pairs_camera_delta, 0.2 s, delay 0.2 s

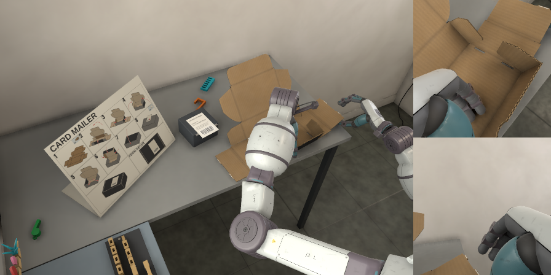R 559 -103 1470, -65 3 76, 14 -98 16, 60, tips 21 17 153, 30 98 155, 6 98 154. L 319 40 1354, 21 92 33, 3 34 -94, 69, tips 22 -12 153, 30 -103 155, 6 -100 154. Base. Camera 1081, 0 -66 -75

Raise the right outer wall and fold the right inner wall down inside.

R: position x=-2 y=-2 z=+3 rotation rx=-0.1 ry=+0.0 rz=+0.0 grip=-1 thumb thumb_x=+1 thumb_y=+1 thumb_z=+1 index index_x=+0 index_y=+0 index_z=+0 | L: position x=-13 y=+9 z=+2 rotation rx=-1.6 ry=+15.2 rz=+16.3 grip=+6 thumb thumb_x=+0 thumb_y=+0 thumb_z=+0 index index_x=+0 index_y=+0 index_z=+0 middle middle_x=+0 middle_y=-13 middle_z=+2 | base forward=+0 left=+0 turn_left=+0.0
